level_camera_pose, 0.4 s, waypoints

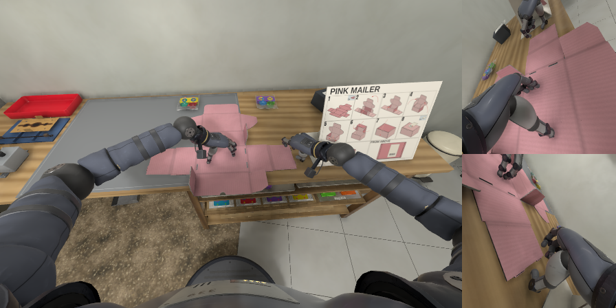R 255 567 456, 1 93 37, -66 -28 70, 34, tips 15 13 110, 15 80 111, 6 44 74, -10 40 66, -21 39 59. L -39 565 426, 1 100 2, -92 2 -39, 95, tips 13 9 124, 21 -98 126, 3 -103 124, -12 -101 121, -28 -99 105. Base. Head -2 52. Camera 580, 0 79 62, 100 0 0
R564642364501593537434472570034t500500500i500500500m500500500r500500500l500500500 L490641356501600502408502461095t500500500i500500500m500500500r500500500l500500500 B500500500 E500500

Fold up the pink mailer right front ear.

R555636355501593537435473571035t501500500l500501500 L490645356500600500408500461080t502496501i500499500m501503501l500499499
